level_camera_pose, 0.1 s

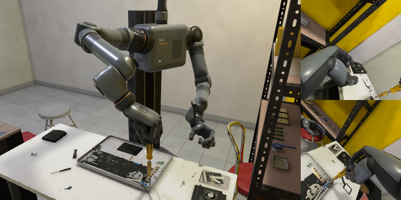R -1 389 613, 5 100 0, 98 -5 -21, 6, tips 17 31 123, 25 62 124, 6 45 63, -14 43 56. L 196 501 794, -55 4 -83, -83 -9 55, 40, tips 16 -18 123, 26 -75 124, 6 -75 124, -13 -40 67. Camera 582, 0 38 92, 100 -1 0
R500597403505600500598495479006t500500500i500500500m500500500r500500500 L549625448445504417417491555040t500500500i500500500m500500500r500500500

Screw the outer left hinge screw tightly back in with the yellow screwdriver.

R498599401505600500598495482000t504515495i499486495 L549625448444504417417491555040m500501500r500500499
